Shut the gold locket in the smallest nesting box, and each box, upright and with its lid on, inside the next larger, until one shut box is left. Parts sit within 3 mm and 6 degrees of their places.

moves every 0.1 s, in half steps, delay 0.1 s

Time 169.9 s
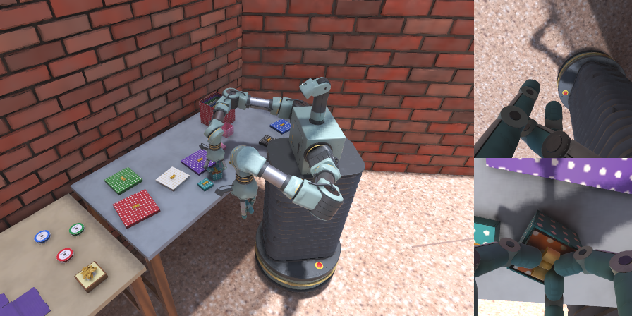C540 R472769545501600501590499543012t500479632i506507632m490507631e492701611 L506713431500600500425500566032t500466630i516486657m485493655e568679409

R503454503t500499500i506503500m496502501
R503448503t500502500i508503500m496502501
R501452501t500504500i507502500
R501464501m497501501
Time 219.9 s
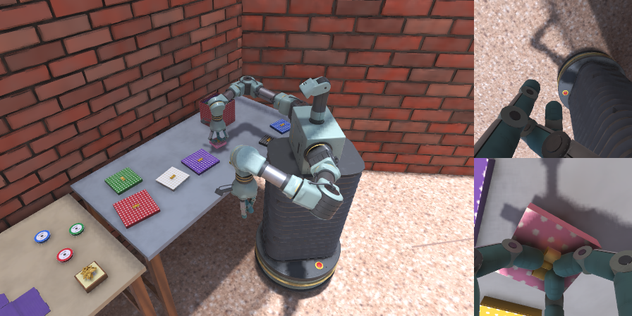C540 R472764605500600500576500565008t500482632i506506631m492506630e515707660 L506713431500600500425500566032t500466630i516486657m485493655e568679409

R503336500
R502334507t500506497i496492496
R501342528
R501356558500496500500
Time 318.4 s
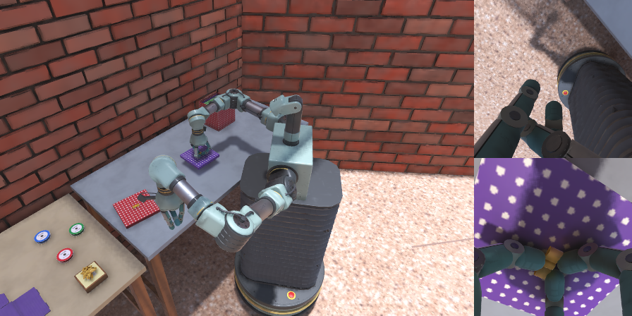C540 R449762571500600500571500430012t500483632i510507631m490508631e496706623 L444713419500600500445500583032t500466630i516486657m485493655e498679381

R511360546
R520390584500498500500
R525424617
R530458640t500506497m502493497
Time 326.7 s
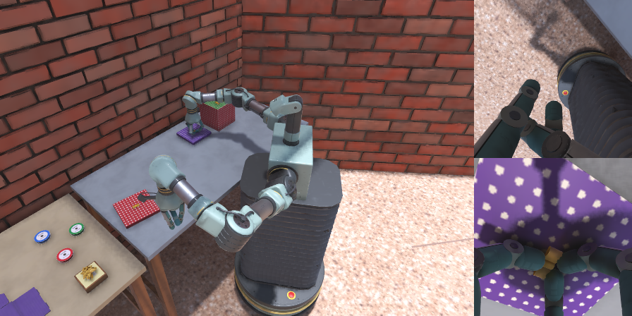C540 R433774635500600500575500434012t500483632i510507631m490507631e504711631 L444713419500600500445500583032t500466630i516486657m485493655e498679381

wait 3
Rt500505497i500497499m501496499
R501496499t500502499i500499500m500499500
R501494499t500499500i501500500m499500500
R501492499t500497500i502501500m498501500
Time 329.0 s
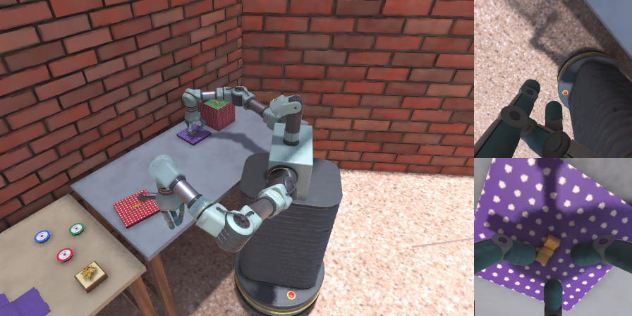C540 R434771635500600500575500434036t500474633i523513632m478513633e504709630 L444713419500600500445500583032t500466630i516486657m485493655e498679381

R501514499
hold
hold
hold
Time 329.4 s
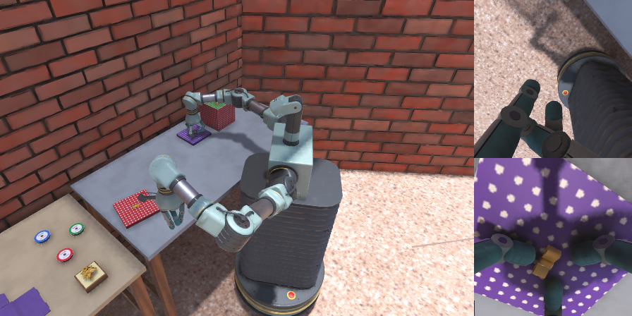C540 R433775635500600500575500434036t500474633i523513632m478513632e504711630 L444713419500600500445500583032t500466630i516486657m485493655e498679381

R503498500t500505500i497498500m503498500
R503500500i496498500m504497500
R504502498t500505500
R504504498t500503500i496498500m504498500
R503506500t500503500i496498500m504498500
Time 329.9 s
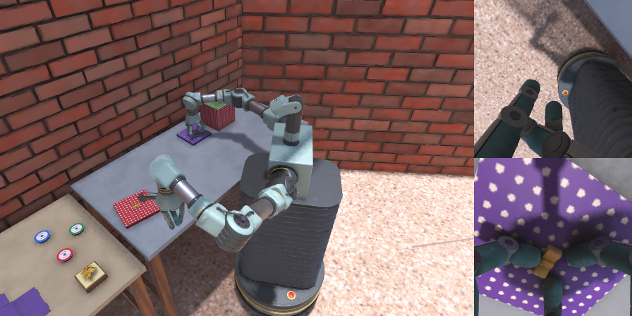C540 R434776635500600500575500434027t500479632i519511632m481511632e504711631 L444713419500600500445500583032t500466630i516486657m485493655e498679381

Rm504498500
R503504500t500503500i496498500m504498500
Rt500498501m504498501
Ri497498501m503498501
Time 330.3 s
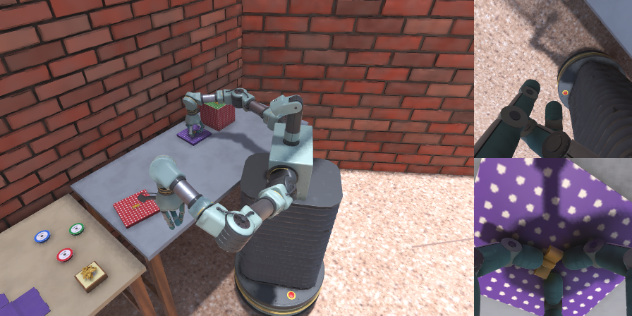C540 R433776635499600500575501434019t500482632i515509632m486508632e504711630 L444713419500600500445500583032t500466630i516486657m485493655e498679381

Ri497498501m504498501
Ri496498501m504498501
Ri496498500m504498500
Rt500499500i496498500m499500500
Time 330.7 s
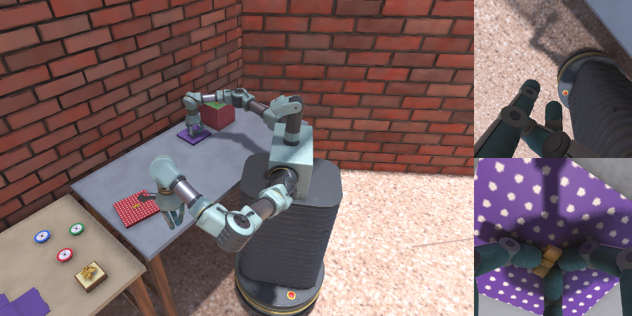C540 R434776635499600500575500434014t500480632i511506632m490506633e504711631 L445713419500600500445500583032t500466630i516486657m485493655e498679381

Ri496498500
Ri496498500
Ri496497501m499500501
Rt500502500i499499500m501499500
Rt500505498i497497497m505498497
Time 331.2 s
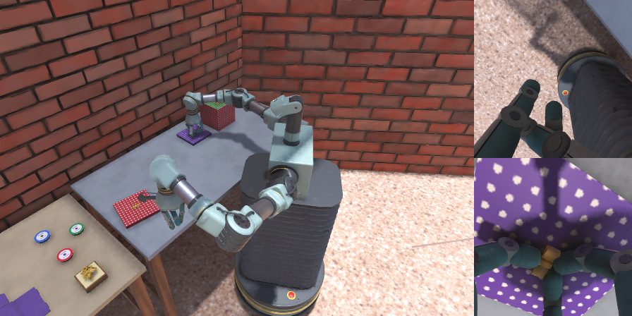C540 R434776635500600500575500434012t500479632i507505632m489506632e504711631 L445713419500600500445500583032t500466630i516486657m485493655e498679381

Rt500507497i495496495m508496495
Ri494495494
Rt500506498i494494495
R503504500m504495497
Rt500506498
hold
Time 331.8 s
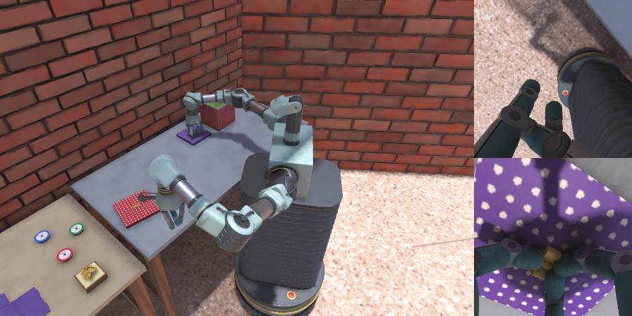C540 R434776635499600500575500434008t500481631i506506631m493506631e504712631 L445713419500600500445500583032t500466630i516486657m485493655e498679381

hold
R503486500
R503470500
R500436500m505496496
R503402500
R503370500
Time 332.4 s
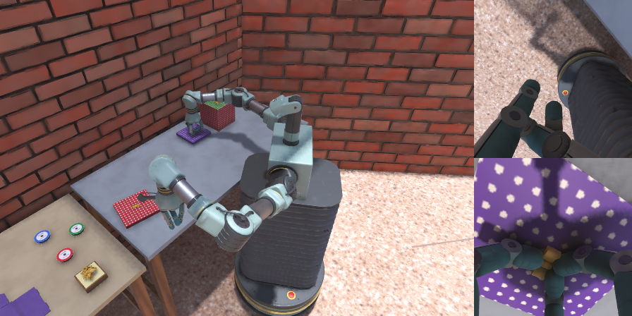C540 R433772635500600500575500434008t500482632i506506632m493506631e504709630 L444713419500600500445500583032t500466630i516486657m485493655e498679381

R504350501
R512344511
R529352527
R556382558
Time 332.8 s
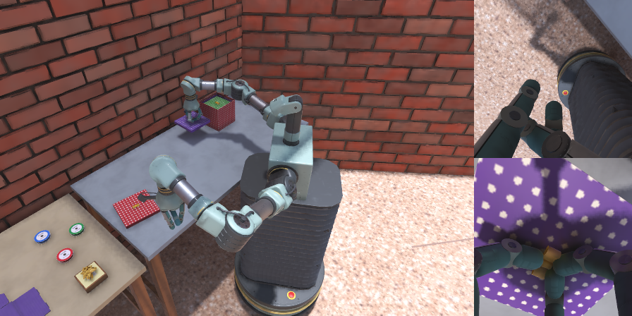C540 R434749636499600500575500434008t500482632i506506632m493506631e504696628 L444713419500600500445500583032t500466630i516486657m485493655e498679381

R581418584
R601456606
R608482612499498499500
R608496612
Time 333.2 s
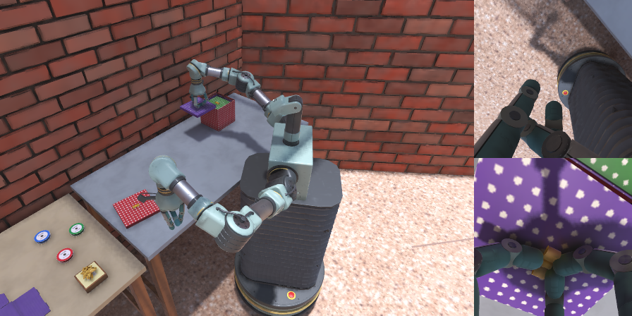C540 R445732648499600500575500434008t500482632i506506632m493506631e513687632 L444713419500600500445500583032t500466630i516486657m485493655e498679381

R603500607501498499500
R589500592501498499500
R573502574
R551508551
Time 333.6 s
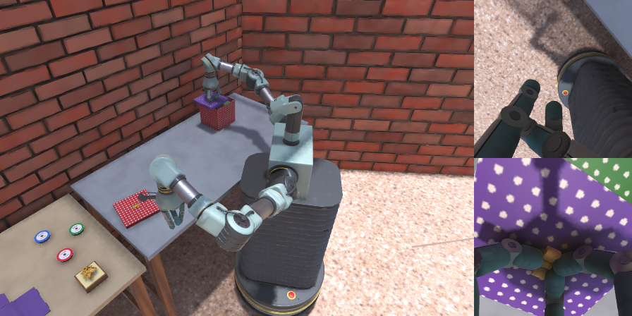C540 R462732667500600500576500435008t500482632i506506632m493506631e526688640 L444713419500600500445500583032t500466630i516486657m485493655e498679381

R532512530
R515510514
R507504504
hold
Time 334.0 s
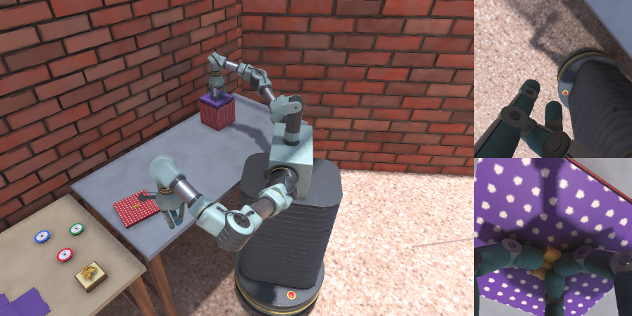C540 R469734674500600500576500435008t500482632i506506632m493506631e530689642 L444713419500600500445500583032t500466630i516486657m485493655e498679381

hold
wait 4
R501498496
hold
hold
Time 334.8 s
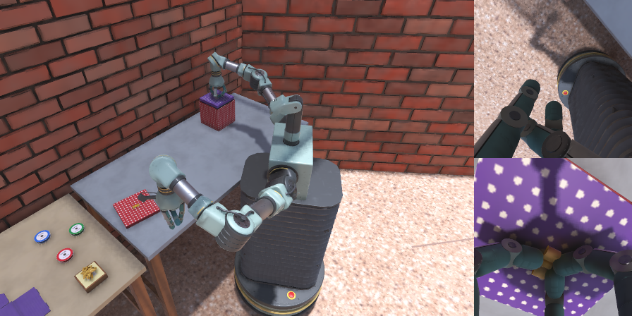C540 R469735674500600500576500435008t500482632i506506632m493506631e530689642 L444713419500600500445500583032t500466630i516486657m485493655e498679381

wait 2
R504498498
R506502500500498503500
R506506500
R504510498
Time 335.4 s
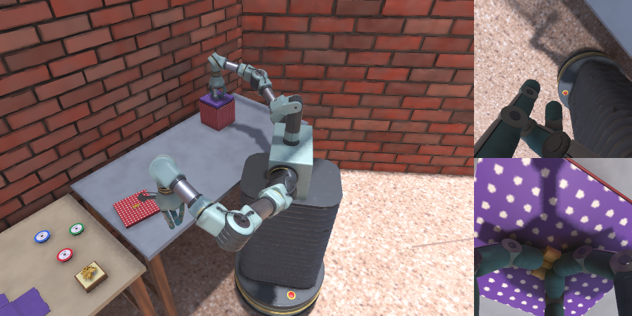C540 R469735674500600500576500435008t500482632i506506632m493506631e531689642 L444713419500600500445500583032t500466630i516486657m485493655e498679381

R503512497
R501512499
R503510500
R504510498t500506497i495494496
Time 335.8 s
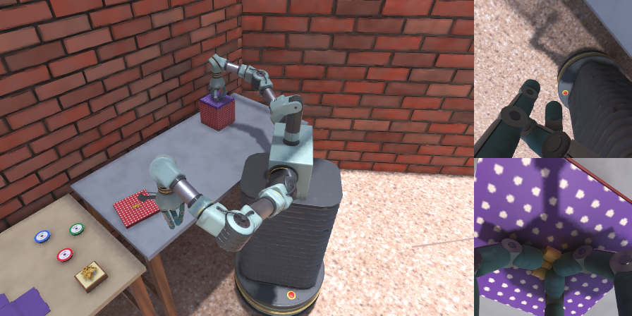C540 R469737674499600500577500436008t500482632i506506632m493506631e532691643 L444713419500600500445500583032t500466630i516486657m485493655e498679381

R504512498
R503512497
R501512499
R501510499
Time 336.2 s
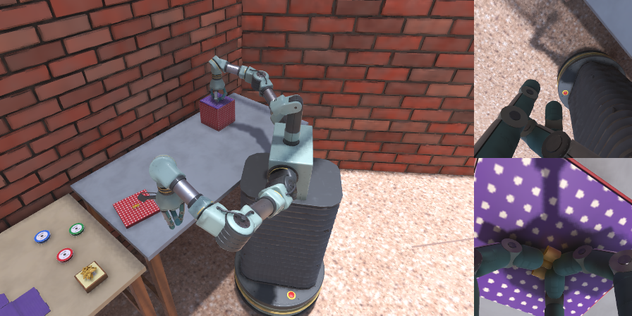C540 R470740674499600500577500436008t500482632i506506632m493506631e533692644 L444713419500600500445500583032t500466630i516486657m485493655e498679381

R501512499
R503512497
hold
R504502498
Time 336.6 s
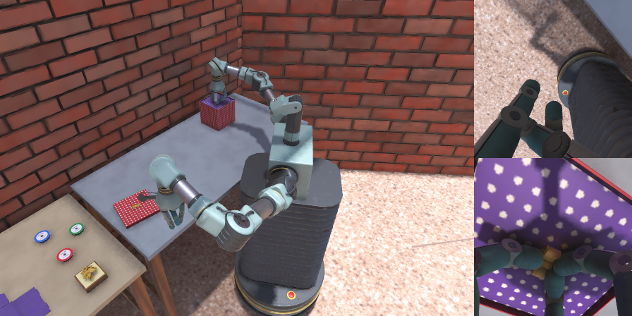C540 R469742674499600500577500436008t500482632i506506632m493506631e533694644 L444713419500600500445500583032t500466630i516486657m485493655e498679381

hold
R501498499
R501498499
hold
Rt500504497i497496497m503497497
Rt500501499i499499499m501499499
R501492499t500499500i501501500m499501500
R501478499t500498500i502501500m498501500
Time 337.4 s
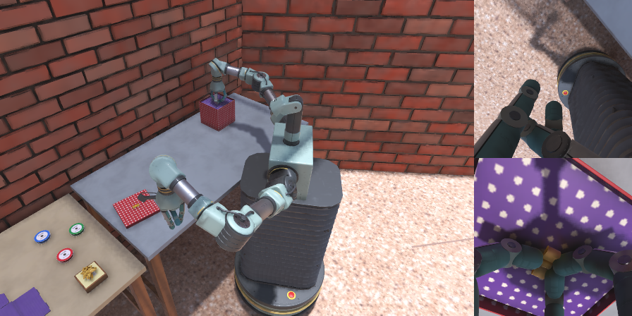C540 R469743674499600500577500436008t500481632i506506632m493506631e533694644 L444713419500600500445500583032t500466630i516486657m485493655e498679381

R501462499t500496500i503502500m497502500
R503448497t500495500i507503500m494503500
R504444498t500495500i512505500m490505501
R504452498t500499500m491504501
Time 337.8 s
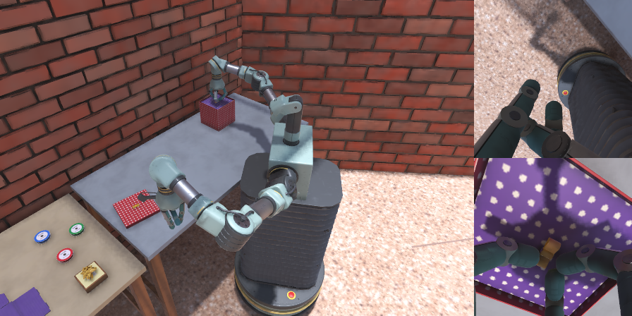C540 R469738674499600500577500436016t500477632i509508632m490508631e533692643 L444713419500600500445500583032t500466630i516486657m485493655e498679381

R501466499t500502500i507503501
R501480499i503501501m497501501
hold
hold
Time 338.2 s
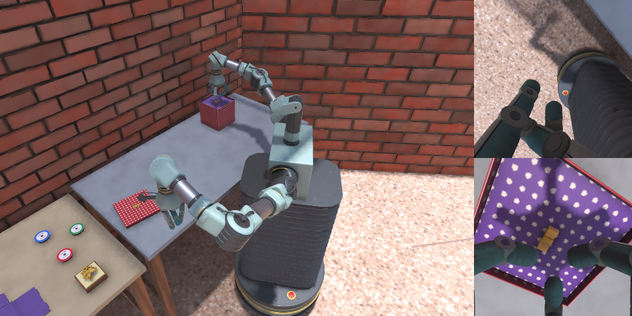C540 R469732674499600500577500436029t500477632i519512632m481512632e531688642 L444713419500600500445500583032t500466630i516486657m485493655e498679381

Rm499500500
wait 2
B502504500
B507513500
B514524500
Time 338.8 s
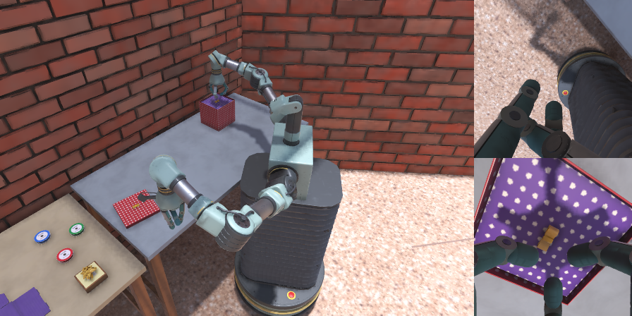C540 R469732674499600500577500436030t500477632i520511633m480512632e531688641 L444713419500600500445500583032t500466630i516486657m485493655e498679380

B521535501
R494494489501500499500 B526544501
B529551501
B531554501
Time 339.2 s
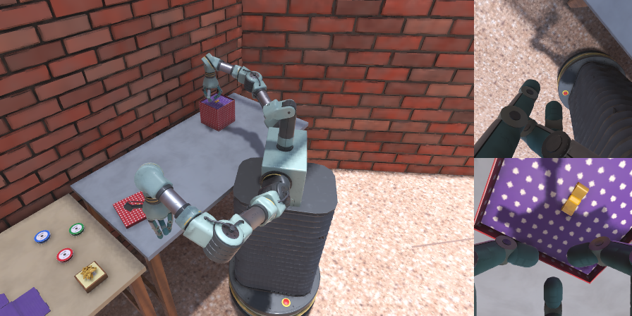C540 R458732661499600500577500436030t500477632i520511633m480512632e519688629 L434713407500600500445500583032t500466630i516486657m485493655e488679368

B531554501
R507498501 B530552501
B527548501
B524541501
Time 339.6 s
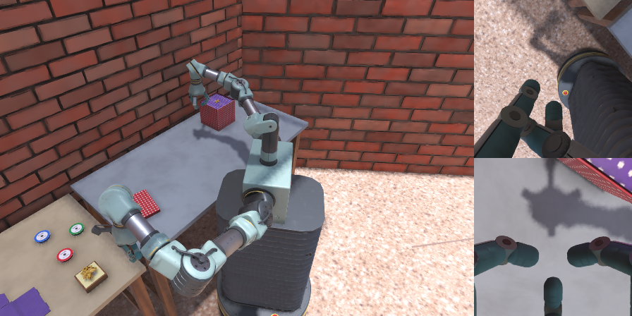C540 R440732640500600500577500436030t500477632i520511633m480512632e502688608 L417713385500600500444500583032t500466630i516486657m485493655e471679347

B519532501
B512522501
B505510500
hold
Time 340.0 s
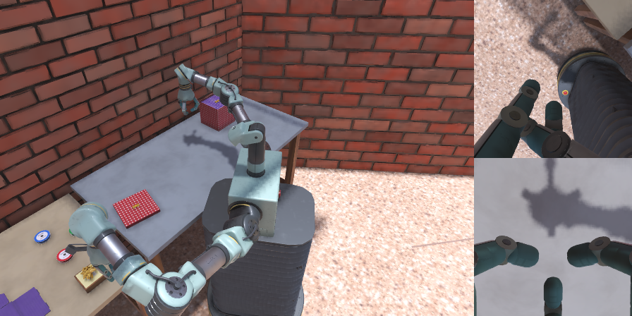C540 R429731626500600500577500436030t500477632i520511633m480512632e491688596 L405714371501600500444500583032t500466630i516486657m485493655e461679334

hold
hold
hold
hold
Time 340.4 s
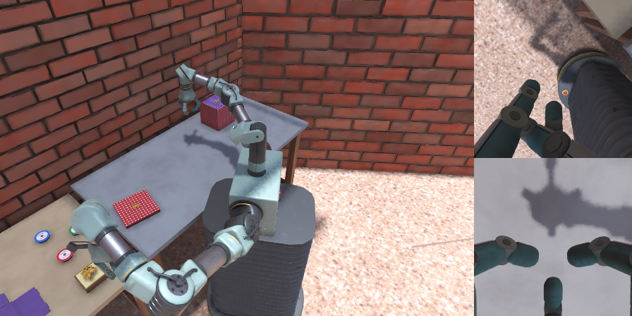C540 R430732628499600499577500436030t500477632i520511633m480512632e491688595 L407713373500600500444500583032t500466630i516486657m485493655e460679334

hold
hold
hold
hold
